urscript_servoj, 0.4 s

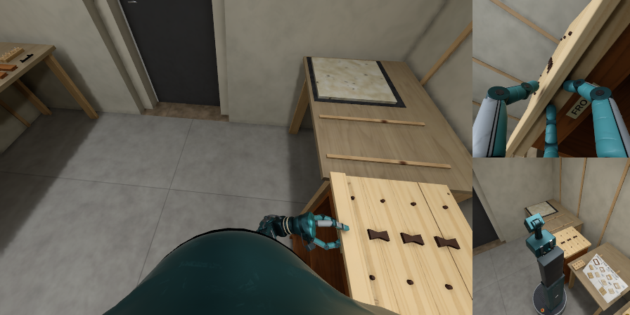R joints 32 11 38 -133 -103 -47, 272 -370 95, -19 -98 0, 0 0 -100, 47, tips 0 -32 152, 28 16 153, -27 16 152. Torso joints 734. Base. Camera 103 -2 798, 58 -3 -82, -6 -100 0
servoj([0.5508, 0.1979, 0.6612, -2.3199, -1.7893, -0.8172])
rq_move(173)
set_thumb([0.000, -0.032, 0.152])
set_index([0.028, 0.016, 0.153])
set_middle([-0.027, 0.016, 0.152])
set_torso([0.734])
set_base([0.000, 0.000, 0.0000])

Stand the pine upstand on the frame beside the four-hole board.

servoj([0.5598, 0.2046, 0.6546, -2.3209, -1.7910, -0.8133])
rq_move(192)
set_thumb([0.000, -0.025, 0.153])
set_index([0.022, 0.012, 0.153])
set_middle([-0.024, 0.014, 0.153])
set_base([0.000, 0.000, -0.0003])
